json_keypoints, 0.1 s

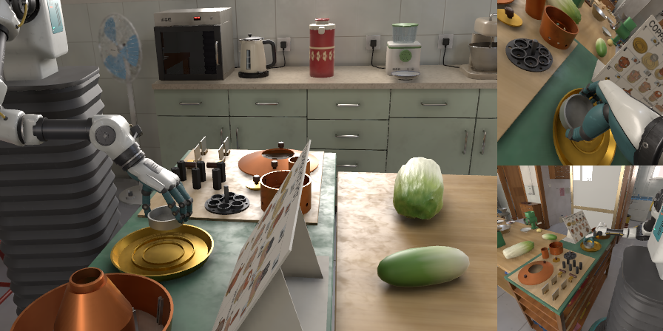R 429 -486 67, 0 0 -100, 98 -18 0, 76, tips 16 3 125, 21 93 126, 4 95 125, -13 90 122, -27 91 109. Base. Camera 637 -1506 567, -1 93 -36, 100 0 -4
{"arm": {"points": [428.6, -486.5, 187.4, 381.2, -477.7, 67.5, 475.9, -494.7, 67.4], "thumb": [15.7, 2.8, 124.7], "index": [20.9, 93.4, 125.9], "middle": [3.7, 94.8, 125.3], "ring": [-12.8, 89.9, 121.5], "little": [-27.1, 90.9, 108.5]}, "base": [0.0, 0.0, 0.000]}

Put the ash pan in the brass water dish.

{"arm": {"points": [428.8, -543.3, 179.9, 388.7, -536.2, 59.9, 469.1, -550.8, 60.0], "thumb": [15.6, 23.1, 124.4], "index": [20.4, 82.5, 126.8], "middle": [4.0, 87.5, 125.2], "ring": [-12.4, 87.4, 121.6]}, "base": [-0.1, 0.0, 0.000]}
